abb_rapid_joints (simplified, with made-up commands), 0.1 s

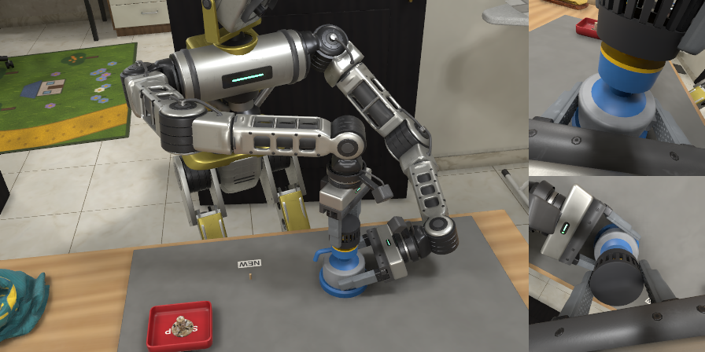R joints 99 -2 -97 64 -79 87 -150, 486 56 146, 0 -1 -100, 56 -83 1, 59. L joints 48 24 -49 58 122 -83 87, 483 50 48, -26 -92 -29, -96 27 0, 84. Torso joints 329. Base. Camera 1223 -329 866, -78 25 -58, 34 94 -6
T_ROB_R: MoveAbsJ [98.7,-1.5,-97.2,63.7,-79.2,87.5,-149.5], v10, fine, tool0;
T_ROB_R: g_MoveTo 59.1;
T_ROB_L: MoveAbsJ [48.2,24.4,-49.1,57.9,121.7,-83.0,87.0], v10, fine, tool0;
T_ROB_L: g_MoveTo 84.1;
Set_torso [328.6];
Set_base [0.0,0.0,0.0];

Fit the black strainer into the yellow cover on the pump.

T_ROB_R: MoveAbsJ [97.5,-1.5,-97.9,64.0,-80.0,86.3,-149.3], v100, fine, tool0;
T_ROB_R: g_MoveTo 49.0;
T_ROB_L: MoveAbsJ [48.1,24.3,-49.2,57.6,121.6,-83.0,86.8], v20, fine, tool0;
T_ROB_L: g_MoveTo 74.1;
Set_base [-0.1,0.0,0.0];
